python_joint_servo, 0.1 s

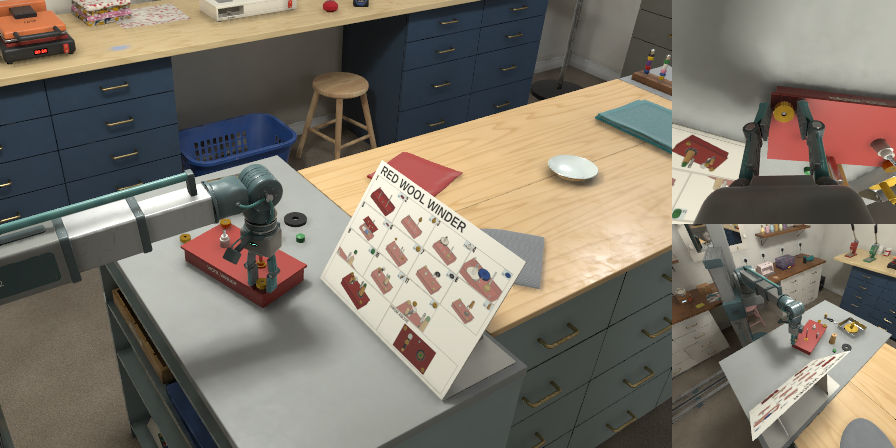R joints 74 94 108 108 0 -94 149, 236 -647 64, 0 0 -100, 68 74 0, 34. Torso joints 635. Base. Camera -911 -515 986, 80 -20 -56, -22 -98 4
arm.servo_j([1.290, 1.641, 0.108, 0.108, 0.000, -1.644, 2.592])
arm.gripper.move(0.034)
torso.move(0.635)
base.move(0.000, 0.000, 0.000)

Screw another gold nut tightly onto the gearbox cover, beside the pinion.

arm.servo_j([1.290, 1.641, 0.108, 0.108, -0.002, -1.644, 2.017])
arm.gripper.move(0.039)
